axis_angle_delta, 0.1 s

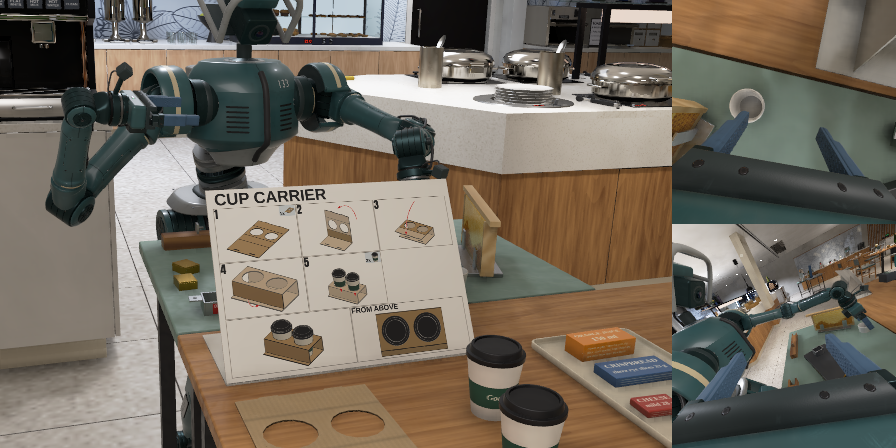R 313 -269 327, 6 100 -7, 98 -7 -17, 110. L 662 96 88, 40 -8 -91, -21 -98 0, 94. Base. Camera 1907 -880 572, -82 51 -27, 52 85 3

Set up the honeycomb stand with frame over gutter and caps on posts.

left position: 0.2 0.9 0.0; rotation: -0.85 -0.39 0.36 0.1
base: 0.0 0.0 0.0
